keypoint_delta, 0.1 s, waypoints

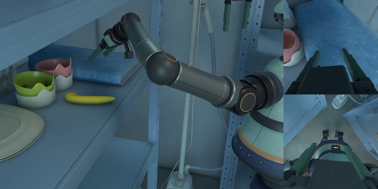R 350 308 1214, 0 100 0, 88 0 47, 80. L -161 422 1201, -56 68 48, 66 0 76, 63. Camera 502, 0 44 90, 100 -1 0

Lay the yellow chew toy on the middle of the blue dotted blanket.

R500500500500500500500500500 L510502475488499494497499486
